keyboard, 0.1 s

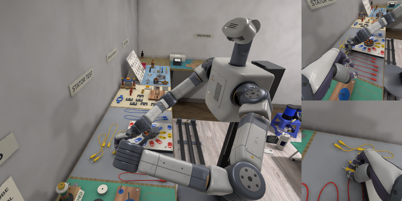R -152 717 700, -16 94 -30, -88 0 47, 0, tips 15 36 124, 17 57 125, 6 44 71, -9 40 63, -21 39 56. L -20 518 483, 41 87 29, 58 0 -82, 8, tips 15 -30 125, 15 -63 125, 6 -43 74, -10 -40 66, -22 -39 60. Base. Camera 744, 2 48 88, 100 -3 0

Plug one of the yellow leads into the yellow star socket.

R> d1 r12 w5 i6 q2 l2 thumb 0 -5 2 index -1 4 2 middle 0 0 -2 ring -1 0 -1
